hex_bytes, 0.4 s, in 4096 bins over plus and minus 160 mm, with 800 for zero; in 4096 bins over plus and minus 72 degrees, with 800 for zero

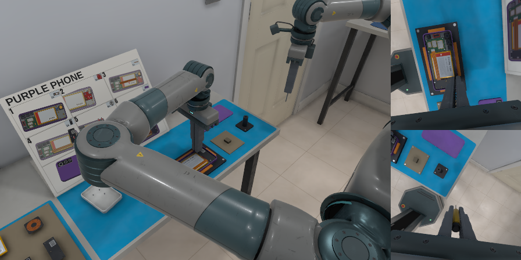R 321 546 848, 0 100 0, 41 0 91, 14. L 8 660 676, 0 100 0, -68 0 73, 3. Base. Camera 1545, 0 66 75, 100 0 0

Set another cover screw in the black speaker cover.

800800800800800800FFB7F57FD835800800800FFF800800800
